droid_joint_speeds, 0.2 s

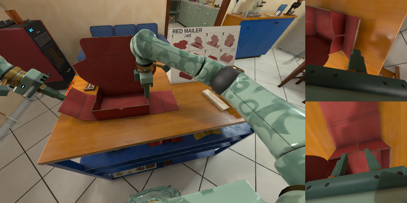R joints 91 15 -70 84 125 -133 27, 544 -54 80, 2 0 -100, -100 5 -2, 45. L joints 94 58 -77 76 150 -104 48, 558 316 96, -3 -56 -83, 4 83 -56, 0. Torso joints 246. Base. Head -11 49. Camera 180 -14 418, 65 -13 -75, -19 -98 0

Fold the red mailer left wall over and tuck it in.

[0.00, 0.00, 0.00, 0.00, 0.00, 0.00, 0.00, 0.58, 0.00, 0.00, 0.00, 0.00, 0.00, 0.00, 0.00, 1.00, 0.000, 0.000, 0.000, 0.00, 0.00, 0.00]
